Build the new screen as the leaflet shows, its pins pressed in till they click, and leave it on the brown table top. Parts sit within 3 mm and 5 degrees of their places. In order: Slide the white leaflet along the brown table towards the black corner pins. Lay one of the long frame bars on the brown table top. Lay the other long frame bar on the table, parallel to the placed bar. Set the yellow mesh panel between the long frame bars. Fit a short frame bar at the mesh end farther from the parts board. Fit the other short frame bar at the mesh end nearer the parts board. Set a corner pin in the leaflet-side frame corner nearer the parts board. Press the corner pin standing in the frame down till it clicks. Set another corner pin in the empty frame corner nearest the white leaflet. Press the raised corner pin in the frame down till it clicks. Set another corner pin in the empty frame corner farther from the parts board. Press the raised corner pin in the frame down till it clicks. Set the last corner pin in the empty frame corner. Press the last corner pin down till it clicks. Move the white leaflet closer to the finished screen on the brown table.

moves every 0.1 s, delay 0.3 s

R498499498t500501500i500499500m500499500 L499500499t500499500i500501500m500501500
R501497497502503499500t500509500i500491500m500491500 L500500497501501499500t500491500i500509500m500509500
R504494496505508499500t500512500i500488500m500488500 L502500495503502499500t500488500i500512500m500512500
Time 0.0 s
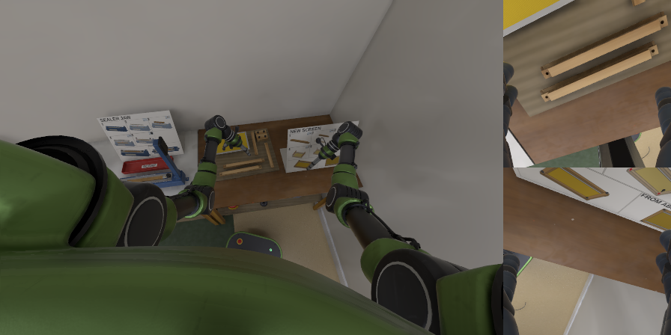C563 R593702364502600510583493556126t500425646i512574647m488574647e576634287 L478702381504599512595500469126t500575645i512426647m488426647e451648292 E514563

R510488493509515498500t500511499i500489499m500489499 L506500491506503498500t500489500i500511500m500511500
R516483490514523498500t500510499i500490499m500490499 L510499487509504497500t500489500i500511500m500511500
R521479487517528498500t500511500i500489500m500489500 L514499484512506496500t500489500i500511500m500511500
R524477485519532499500t500512500i500488500m500488500 L517499482514507496500t500489500i500511500m500511500
R525476485520533501500t500512500i500488500m500488500 L520501479515508496500t500489500i500511500m500511500
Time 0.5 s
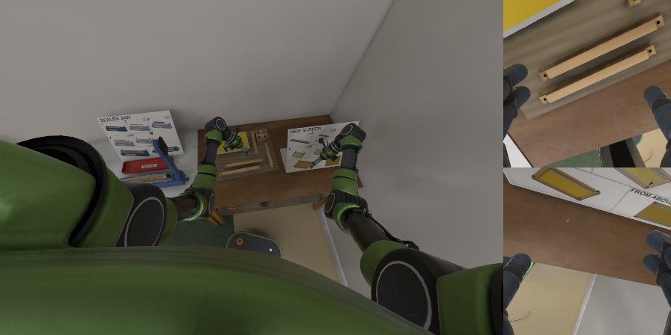C563 R596700363505599516588489546105t500438646i512560647m488560647e575637282 L480702379505599516594500467106t500562646i512439647m488439647e451649289 E514563

R525477486520534503500t500512500i500488500m500488500 L522502478515509496500t500489500i500511500m500511500
R526477487519534505500t500512500i500488500m500488500 L524503476514510496500t500489500i500511500m500511500
R527477487518534507500t500512500i500488500m500488500 L527504475513511497500t500489500i500512500m500512500
R528478486517534509500t500512500i500488500m500488500 L530506472511512498500t500489500i500512500m500512500
R528478486515534510500t500510498i500493499m500493499 L534508469510514499500t500488500i500512500m500512500
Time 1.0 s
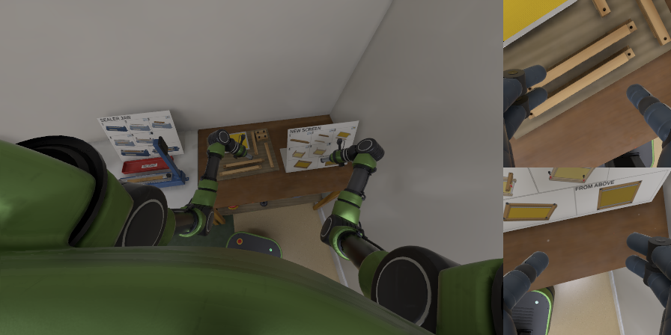C563 R607691359516591537599484496069t500456645i512542647m488542647e572647263 L488702373513593535590503457072t500545646i512456647m488456647e451652276 E514563

R529479486514534512500t500503500i500497500m500497500 L536510466509514500500i500508500m500508500
R529479487512534513500t500508498i500493499m500493499 L537513466508514501500t500489497i500508498m500508498
R529480487511534513500t500518495i500485497m500485497 L536514467508513501500t500496500i500504500m500504500
R529481487511534513500t500504500i500497500m500497500 L533514470508513502500t500491498i500507499m500507499
R529482487511534513500t500493502i500505501m500505501 L528513474507511502500t500481494i500515496m500515496
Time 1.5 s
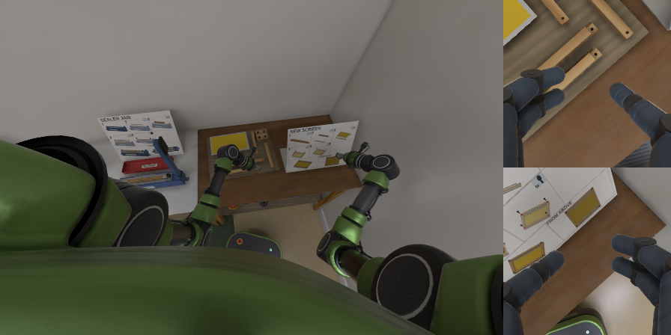C563 R620681354525585546585504447043t500470645i512530646m488530646e568651251 L503705361522586546581510442040t500529646i512472647m488472647e449654263 E514563

R529483486511534514500i500508502m500508502 L521510480505508502500t500495499i500504499m500504499
R529484486512534514500 L514507486503505501500t500507502i500496501m500496501
R529485487512534513500 L507504492t500512504
R528486487512533513500
R527487488512532512500 Li500498501m500498501
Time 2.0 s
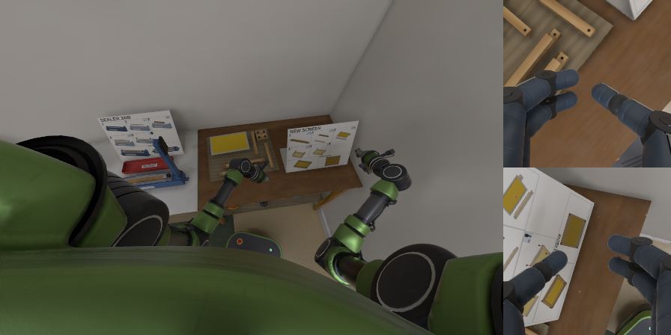C563 R633674349530584545546529416039t500472645i512528646m488528646e566652246 L516710350527582550570519432015t500515642i512483644m488483644e447654257 E514563

R524488489511528511500
R519490491509522508500
R512493494506515505500
hold
hold
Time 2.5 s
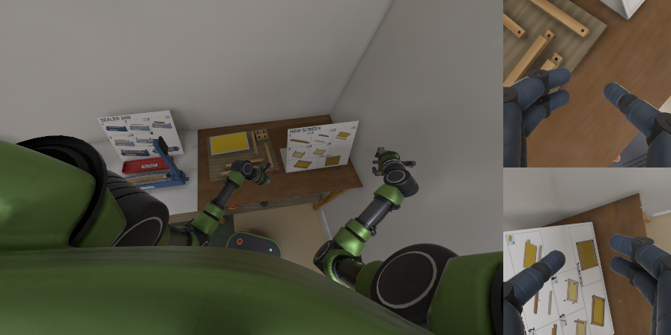C563 R645668344535582544498548412041t500471645i512529647m488529647e565653243 L517711349527582550569519431031t500524646i512476647m488476647e447654257 E514563

hold
hold
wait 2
R497499498 L498500499
L497500498
R497499498
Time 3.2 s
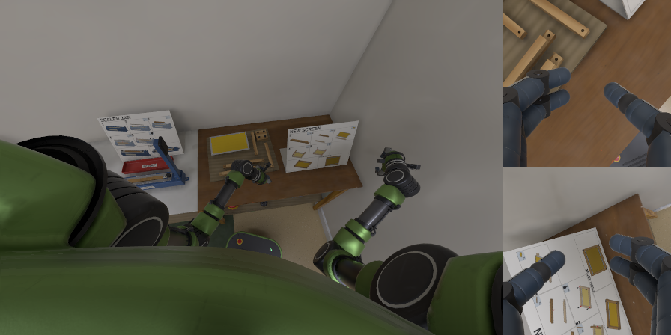C563 R648667343537582544488551415041t500471645i512529647m488529647e565653243 L517711349527582550569519431031t500524646i512476647m488476647e447654257 E514563

hold
hold
hold
B503499505
B509498517
B518497534
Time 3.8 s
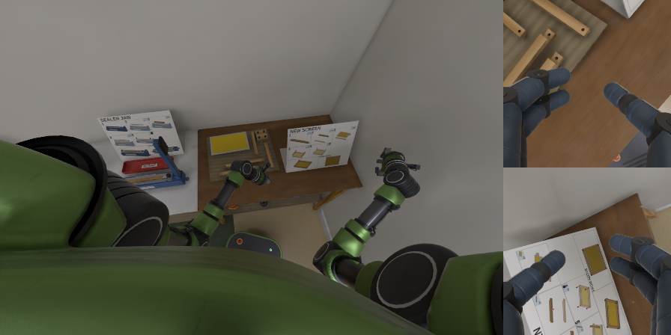C563 R648667343537582544488551415041t500471645i512529647m488529647e565653243 L517711349527582550569519431031t500524646i512476647m488476647e447654256 E514563

B526496549
B533494561
B536494568
B537494571
B536494568
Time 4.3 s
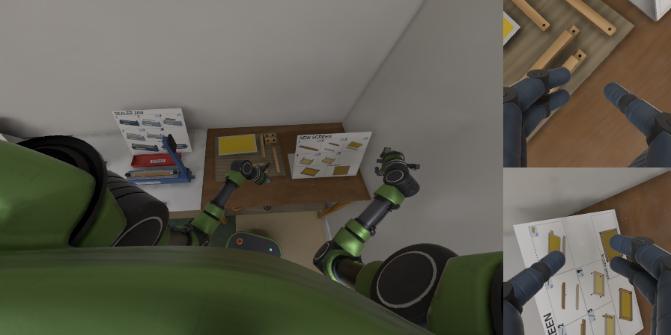C563 R647667344537582544488551415041t500471645i512529647m488529647e564653242 L517710350527582550569519431031t500524646i512476647m488476647e447654258 E514563

B532495560
B525496549
B517498534
R498499499501500500500 B508500517
hold
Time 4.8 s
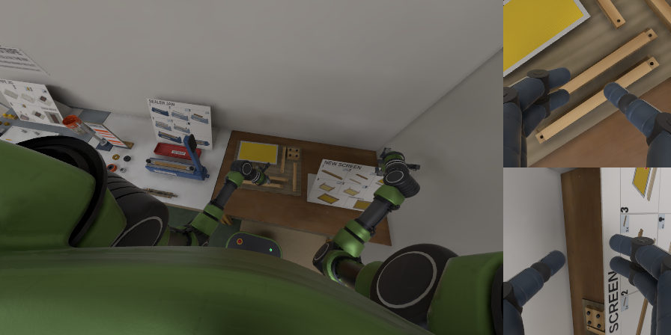C563 R647667343537582544488551415041t500471645i512529647m488529647e564653240 L516711348527582550569519431031t500524646i512476647m488476647e446654255 E514563

hold
hold
hold
hold
hold
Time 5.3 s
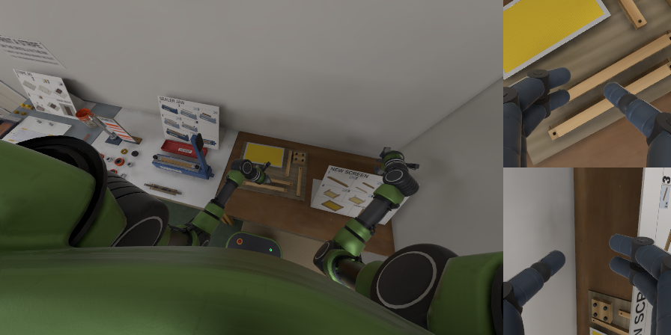C563 R648667345537582545488552415041t500471645i512529647m488529647e566653246 L517711351528582550569519431031t500524646i512476647m488476647e448654260 E514563

hold
R499501500495500503500
R500503500489501506500
R501505500481502510500
R501508500474502514500
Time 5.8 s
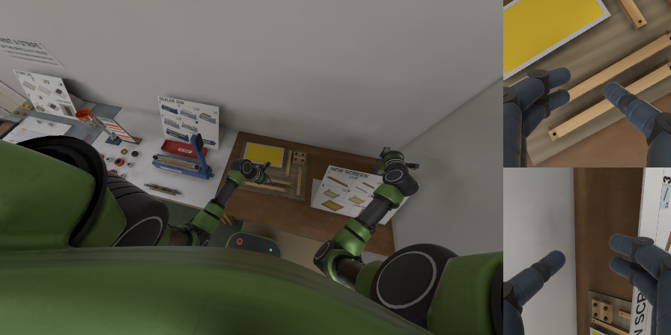C563 R648667345537582544488552415041t500471645i512529647m488529647e566653246 L517711351527582550569519431031t500524646i512476647m488476647e447654260 E514563

R501510499469503517500
R502511499466503518500
R502512499465504518500
R502513499465503518500
R501514500466503518500
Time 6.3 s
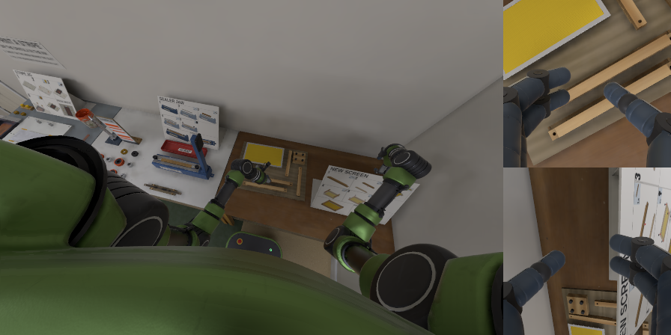C563 R648671344522597515479519404041t500470645i512529647m488529647e575650257 L517711351527582550569519431031t500524646i512476647m488476647e447654260 E514563

R501514499468503517500
R501512499473503513500
R500509499479502510500
R499505499488501506500
R498502499494500503500
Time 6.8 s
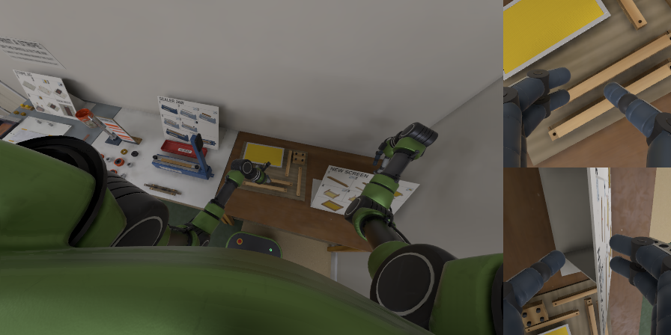C563 R649677343496594465477465409041t500470645i512529647m488529647e591636279 L517711351527582550569519431031t500524646i512476647m488476647e447654260 E514563

hold
hold
R499499499
hold
hold
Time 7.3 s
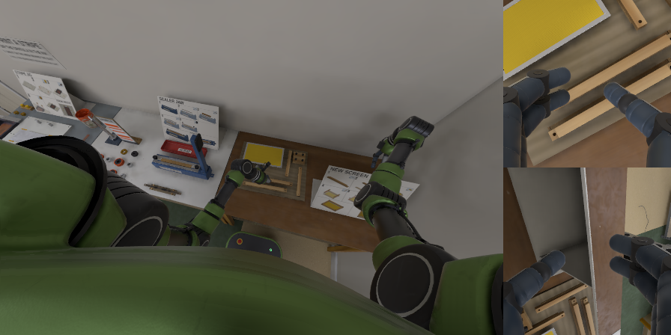C563 R649679342489587451479450416041t500470645i512529647m488529647e596627287 L517711351527582550569519431031t500524646i512476647m488476647e447654260 E514563

R498506495
R497513491
R496520488
R496522487501500500500
R496521486
R496518488
R497513491
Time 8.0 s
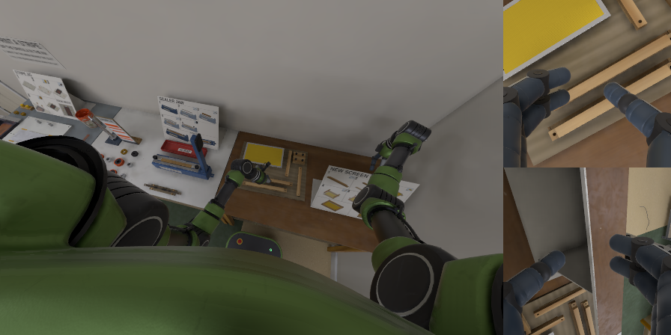C563 R648683340489587452479450416041t500470645i512529647m488529647e596629286 L517711351527582550569519431031t500524646i512476647m488476647e447654260 E514563

R497507495
hold
hold
hold
Rt500503501i500496500m500496500
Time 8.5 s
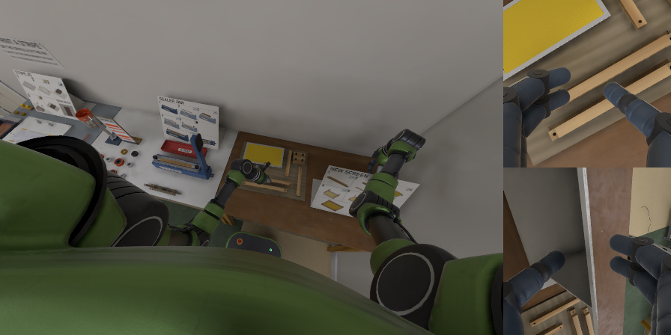C563 R648690336488587452479451415041t500470645i512529647m488529647e594632282 L517711351527582550569519431031t500524646i512476647m488476647e447654260 E514563

Rt500504501i500495500m500495500
Rt500505500i500495500m500495500
Rt500506500i500495500m500495500
Rt500506500i500495500m500495500
Rt500505500i500495500m500495500
Rt500506500i500495500m500495500
Rt500506500i500495500m500495500
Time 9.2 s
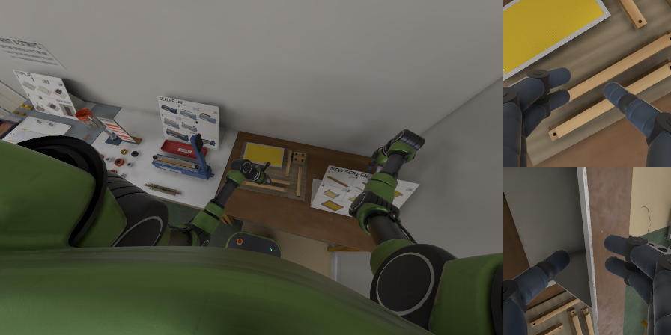C563 R648690336488587452479451415030t500476646i512523647m488523647e594632282 L517711351527582550569519431031t500524646i512476647m488476647e447654260 E514563

Rt500506500i500495500m500495500
Rt500506500i500495500m500495500
Rt500506500i500495500m500495500
Rt500506500i500495500m500495500
Rt500506500i500495500m500495500
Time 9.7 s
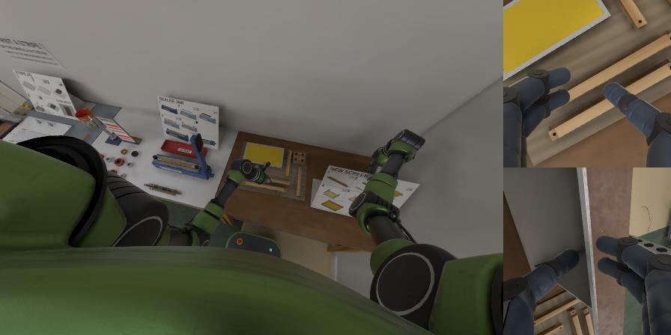C563 R648690336488587452479451415014t500485646i512516647m488516647e594632282 L517711351527582550569519431031t500524646i512476647m488476647e447654260 E514563

Ri500495500m500495500
R499499500t500503499i500497499m500497499
R500498505t500511493i500491495m500491495
R502497512t500520487i500484491m500484491
R504496518t500524485i500481490m500481490
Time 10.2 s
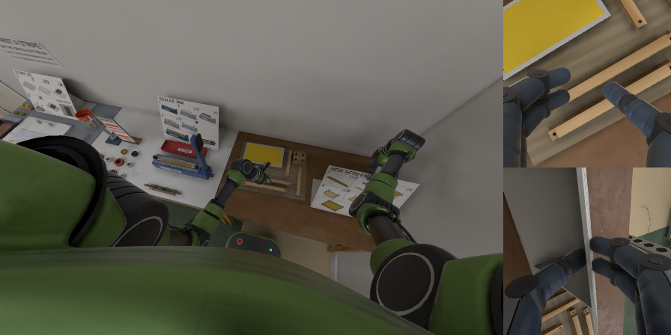C563 R648690336488587452479451415001t500493646i512510647m488510647e594632282 L517711351527582550569519431031t500524646i512476647m488476647e447654260 E514563

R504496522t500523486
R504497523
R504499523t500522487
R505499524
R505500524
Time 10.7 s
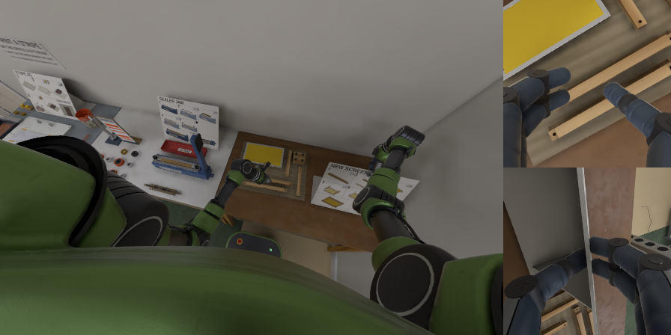C563 R649689341488587452479451416000t500495644i512509646m488509646e596628286 L517711351527582550569519431031t500524646i512476647m488476647e447654260 E514563

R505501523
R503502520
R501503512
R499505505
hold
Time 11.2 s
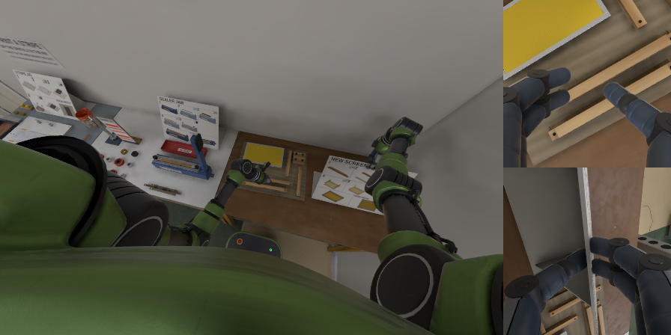C563 R652689352488587452479450416000t500495644i512509646m488509646e602614297 L517711351527582550569519431031t500524646i512476647m488476647e447654260 E514563

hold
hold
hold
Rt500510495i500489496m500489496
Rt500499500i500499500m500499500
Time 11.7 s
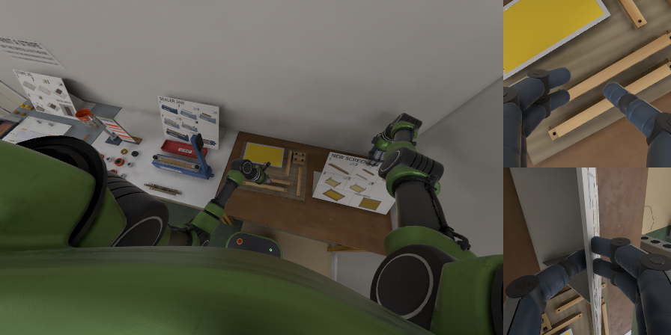C563 R653688356489587452479450416000t500496644i512510646m488510646e606602303 L517711351528582550569519431031t500524646i512476647m488476647e448654260 E514563

Rt500498500i500501500m500501500
Rt500497500i500502500m500502500
Rt500497500i500503500m500503500
Rt500490501i500507500m500507500
Rt500481501i500516499m500516499
Rt500481501i500519499m500520499
Rt500486501i500517499m500518499
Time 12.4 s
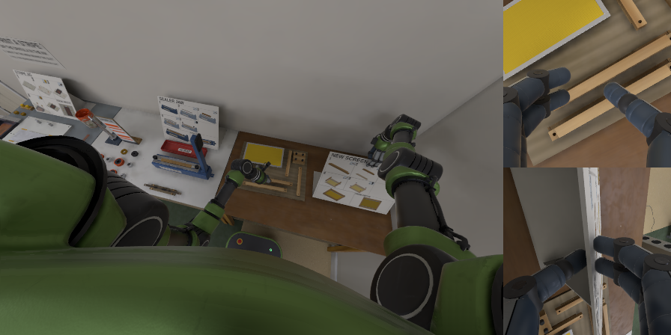C563 R653690356488587452479451416005t500493644i512515647m488514647e605603303 L517711351527582550569519431031t500524646i512476647m488476647e447654260 E514563

Ri500506500m500506500
Ri500497500m500496500
Ri500494501
hold
Rm500497500
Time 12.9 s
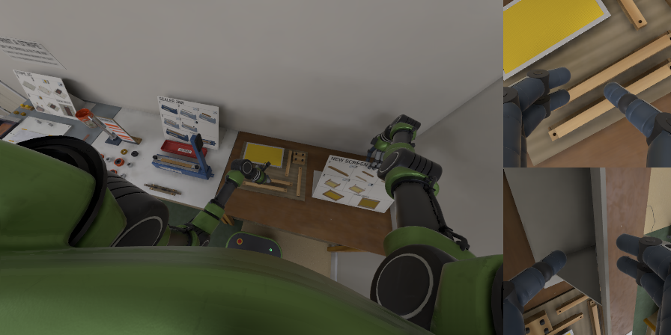C563 R653690356488587452479451415047t500471646i512535646m488535646e605603302 L517711351527582550569519431031t500524646i512476647m488476647e447654259 E514563

R498495499
R498490501
R499484505e508475509
R498479507e508471510
R498479507e507475508
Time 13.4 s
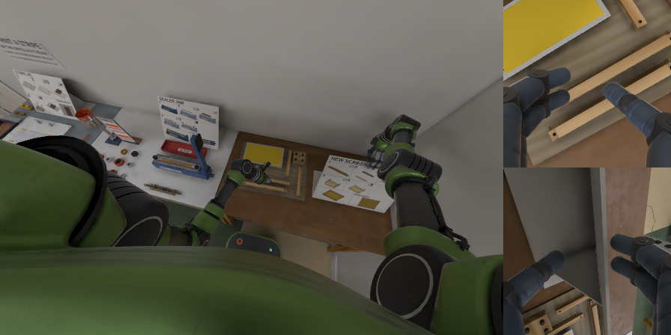C563 R653690356488587452479451416042t500470646i512530647m488529646e605603303 L517711351527582550569519431031t500524646i512476647m488476647e447654259 E514563

R497485503
hold
hold
hold
hold
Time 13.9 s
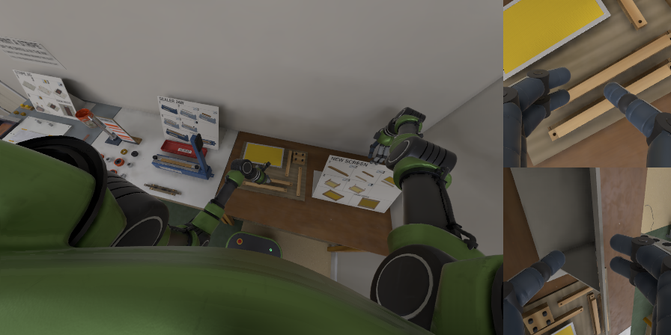C563 R653683359488587452479451416042t500470646i512529647m488529646e607595306 L517711351527582550569519431031t500524646i512476647m488476647e447654259 E514563

hold
R497490497e497523490
R497482497501500500500
R498478494504500498500
R498478491507500496500
R498480489510500494500
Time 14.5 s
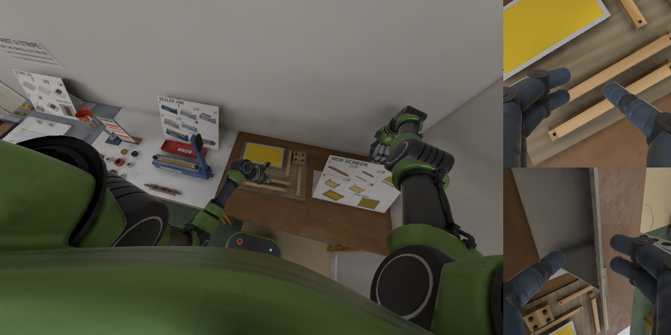C563 R653682360488587452479451415042t500470646i512529647m488529646e606596306 L517711351527582550569519431031t500524646i512476647m488476647e447654259 E514563

R500482488513500492500
R501485485518500488500
R503487481524501485500
R504488477528501483500
R505489475531501482500
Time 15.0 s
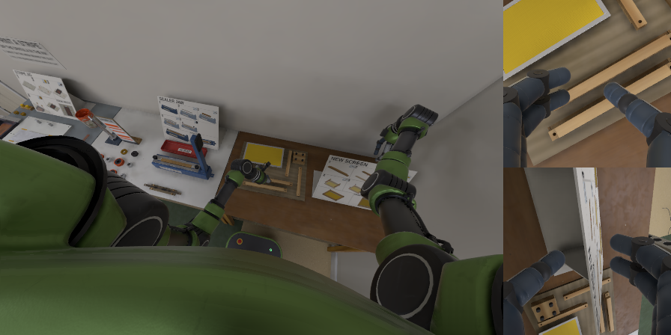C563 R654673357495593465476465410042t500470646i512529647m488529646e599619294 L517711351527582550569519431031t500524646i512476647m488476647e447654259 E514563

R506490473532502481500
R506492473532502481500
R506493474531502482500
R506495475529501484500
R505497479525501486500
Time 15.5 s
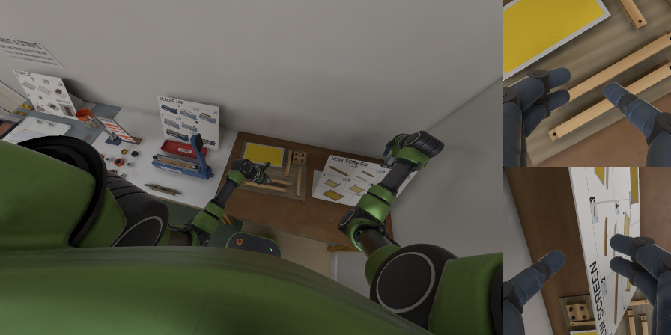C563 R657669349519598506471511405042t500470646i512529647m488529646e586642271 L517711351528582550569519431031t500524646i512476647m488476647e447654260 E514563

R504498484519502490500
R502499491512501493500
R501499496
hold
hold
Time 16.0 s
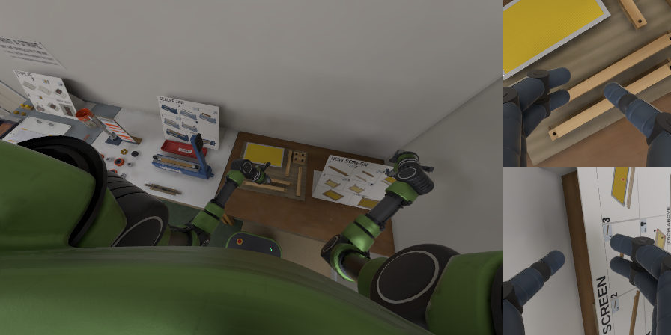C563 R660667341538584539476550417042t500470646i512529647m488529646e572652250 L517711351528582550569519431031t500524646i512476647m488476647e447654260 E514563

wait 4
R499500500
hold
hold
B500500501
B498498508
B496496520
B494493534
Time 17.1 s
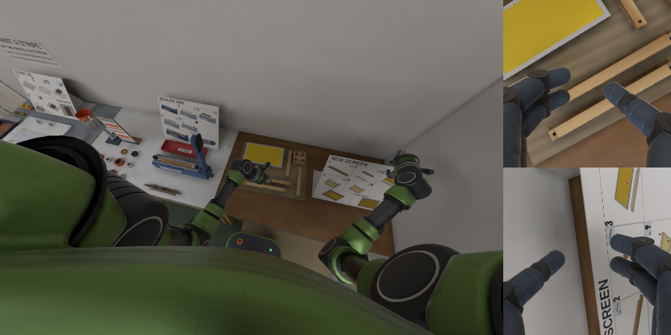C563 R661667341540582542477553418042t500470646i512529647m488529646e570652248 L517711351527582550569519431031t500524646i512476647m488476647e447654260 E514563

R499500500 B491490547
B489487557
B488485566
B487483572
B486483576
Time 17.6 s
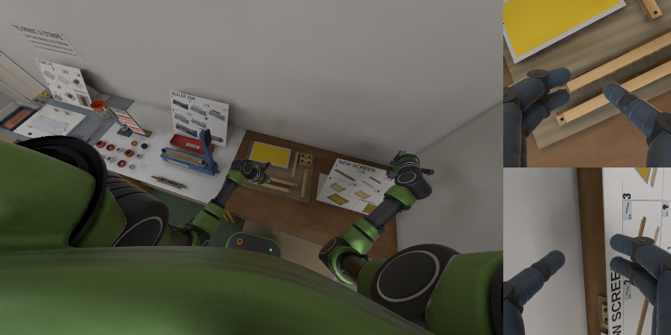C563 R662666341540582542477553419042t500470646i512529647m488529646e571652249 L518710351528582550569519431031t500524646i512476647m488476647e449654261 E514563

B486483578
B486483577
B487484573
B488485566
B489487557
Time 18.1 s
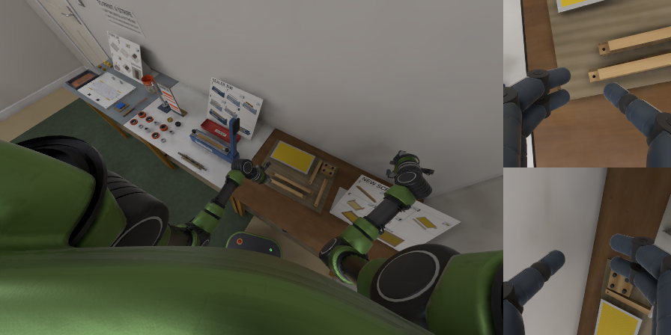C563 R661667341540582542477553418042t500470646i512529647m488529646e571652249 L518711351528582550569519431031t500524646i512476647m488476647e448654261 E514563

B490489547
B493492535
B495495522
hold
hold
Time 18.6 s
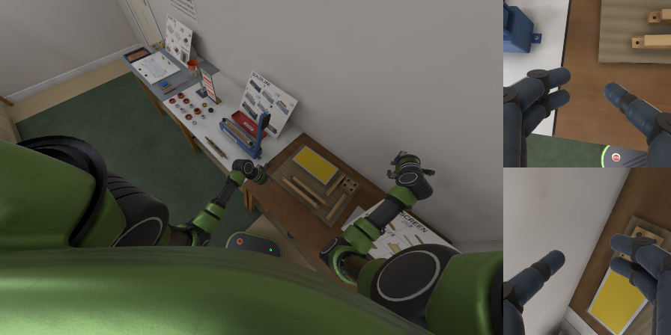C563 R663667340540582541477553418042t500470646i512529647m488529646e573652247 L519711350528582550569519431031t500524646i512476647m488476647e450654259 E514563

hold
hold
hold
hold
E497500
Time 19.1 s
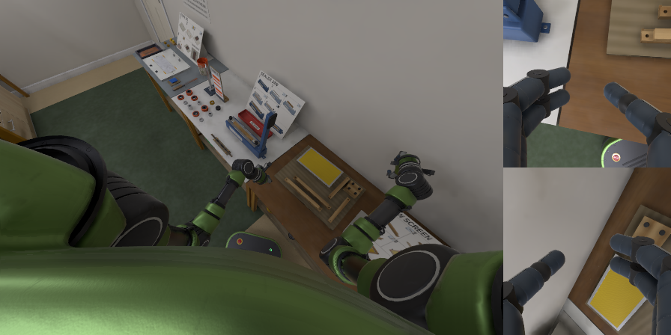C563 R663667340540582541477553418042t500470646i512529647m488529646e573652247 L519711350528582550569519431031t500524646i512476647m488476647e450654259 E514563

E480500
E451499
E416498
E386498
E369497
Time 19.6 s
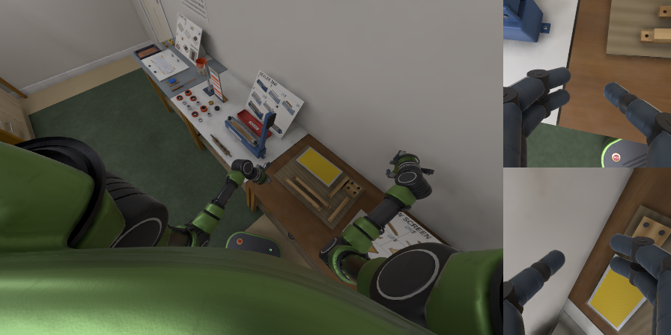C563 R661667343539582542478553418042t500470646i512529647m488529646e572652249 L517711350527582551571519432031t500524646i512476647m488476647e449654258 E513563

E367497
E382498
E412498
E448499
hold
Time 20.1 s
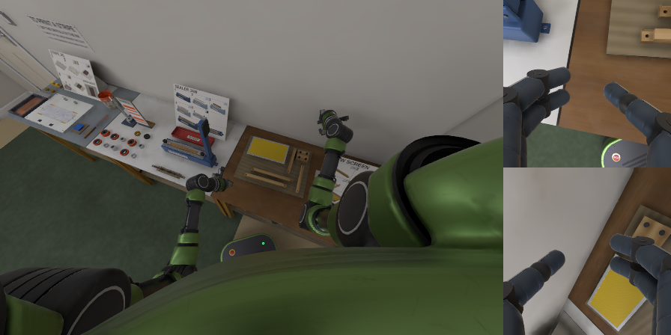C562 R580667410511582557525553419042t500470646i512529647m488529646e555652284 L454711341496582557596519480031t500524646i512476647m488476647e445654227 E481562

hold
hold
hold
hold
hold
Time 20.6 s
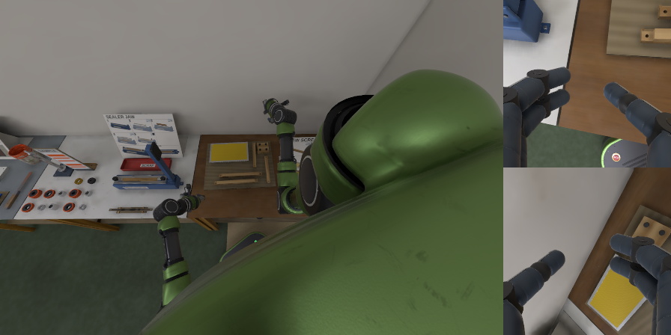C562 R524667426493582557548553430042t500470646i512529647m488529646e538652298 L425711321479582553598519510031t500524646i512476647m488476647e451654210 E463562

R510498496500502500500
R521498492500504500500
R537498487500507499500
R550498484500510499500
R559499481500512499500
R563500480500512499500
R564503479499512498500
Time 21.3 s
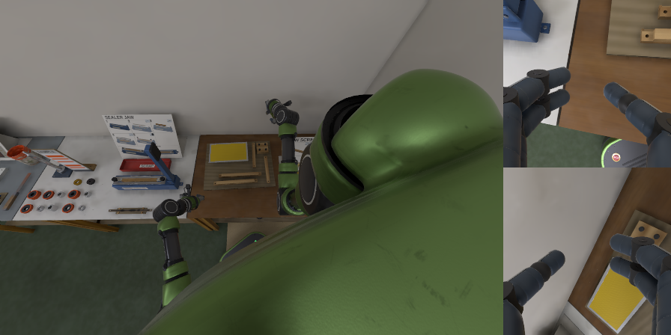C562 R529667424495582557546553429042t500470646i512529647m488529646e539652296 L424711321479582553598519510031t500524646i512476647m488476647e451654210 E463562

R564505480499513498500
R564508480494513499500
R564510481488513500500
R561511484478512502500
R557512486470512504500
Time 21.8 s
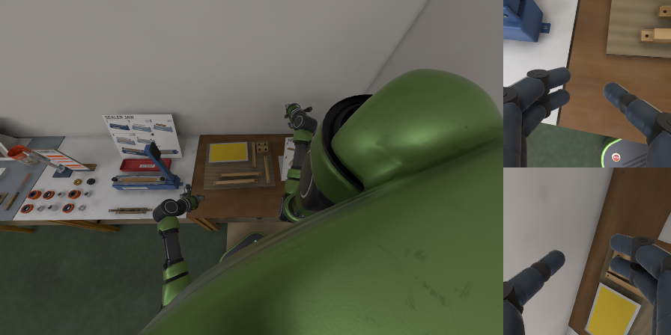C562 R555668417506582557534552421042t500470646i512529647m488529646e540653290 L424711321479582553598519510031t500524646i512476647m488476647e451654210 E463562

R551511488465511505500
R545510490462510505500
R539509491461509504500
R534508492461508504500
R531508492461508503500
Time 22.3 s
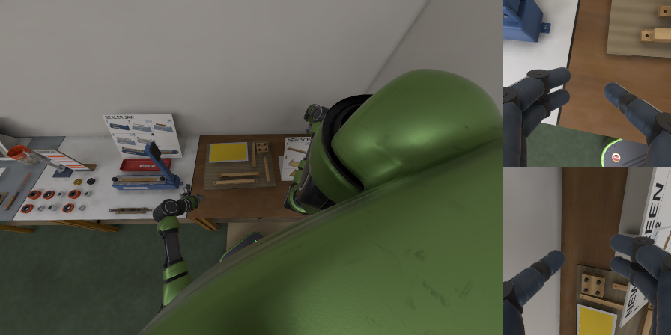C562 R580674410511596527518525405042t500470646i512529647m488529646e547651302 L424711321479582553598519510031t500524646i512476647m488476647e451654210 E463562

R528508493463507503500
R522506495470505502500
R516504496478504502500
R509502496487502501500
hold
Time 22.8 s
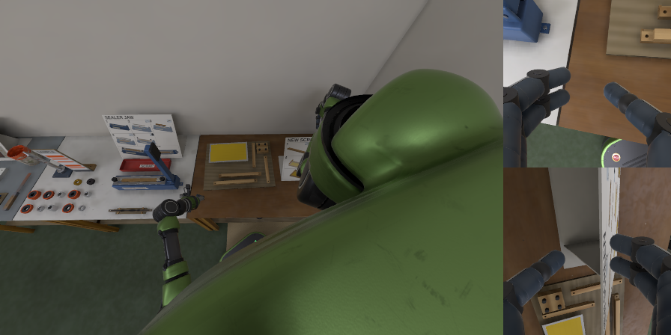C562 R595678406505595470506470405042t500470646i512529647m488529646e560637328 L424711321479582553598519510031t500524646i512476647m488476647e451654210 E463562

hold
hold
hold
R500499499
hold
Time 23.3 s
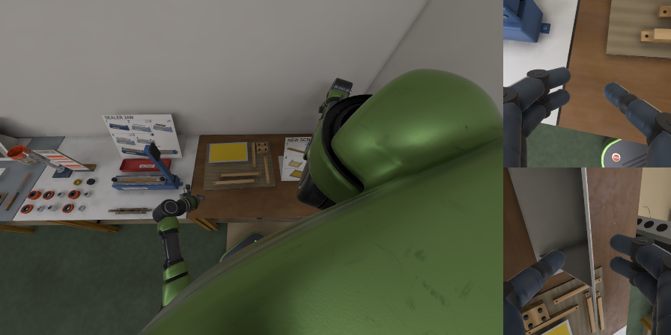C562 R599680404502587451503451413042t500470646i512529647m488529646e564628337 L424711321478582553598519510031t500524646i512476647m488476647e450654209 E463562

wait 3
R500498498
hold
R500498498
hold
hold
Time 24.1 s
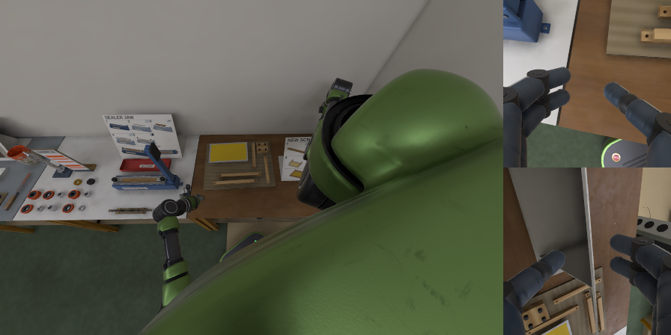C562 R600679404502587451503451413042t500470646i512529647m488529646e564628337 L424711321478582553598519510031t500524646i512476647m488476647e451654209 E463562

R500505494
R499512490
R499518486
R499520485
R500520486
R500519487499500500500
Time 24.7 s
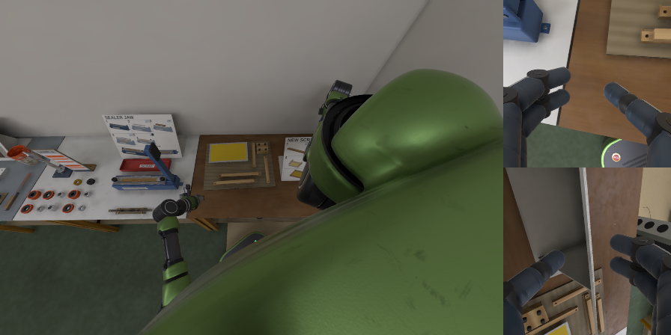C562 R600682402502587451503451413042t500470646i512529647m488529646e564629336 L424711321478582553598519510031t500524646i512476647m488476647e451654209 E463562

R500513490
hold
hold
hold
Rt500505500i500495500m500497501
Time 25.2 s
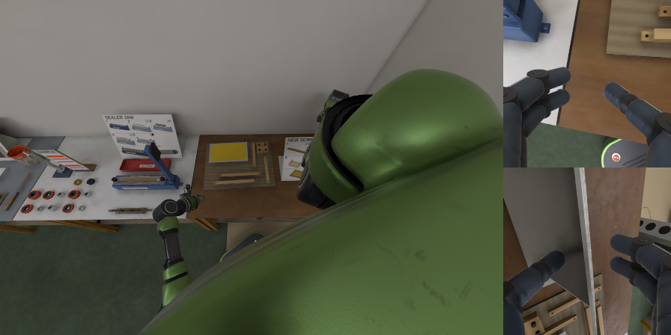C562 R600690398502587450503450414042t500470646i512529647m488529646e563633332 L424711321478582553598519510031t500524646i512476647m488476647e450654210 E463562

Ri500494500m500496501
Rt500505500i500494500m500495500
Rt500505500i500494500m500494500
Rt500505500i500494500m500494500
Rt500505500i500494500m500495500
Rt500505500i500494500m500494500
